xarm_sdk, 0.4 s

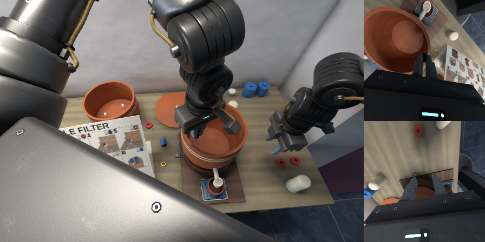R 460 -130 193, 0 0 -100, -87 -50 0, 39. L 345 95 290, 0 0 -100, -82 57 0, 9. Base. Head 26 57. Camera 113 30 716, 49 23 -84, 43 -90 0
right.set_servo_cartesian([460.2, -130.2, 192.8, 180.0, 0.1, -60.2])
right.set_gripper_position(299)
left.set_servo_cartesian([344.6, 95.1, 290.1, -180.0, 0.1, -124.6])
left.set_gripper_position(68)
base.move(0.0, 0.0, 0.0)
head.move(25.7, 57.3)

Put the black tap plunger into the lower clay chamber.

right.set_servo_cartesian([460.2, -129.9, 192.9, 180.0, 0.1, -60.2])
left.set_servo_cartesian([311.7, 7.6, 277.1, -180.0, -0.4, -132.0])
left.set_gripper_position(53)
base.move(-0.1, 0.0, 0.0)
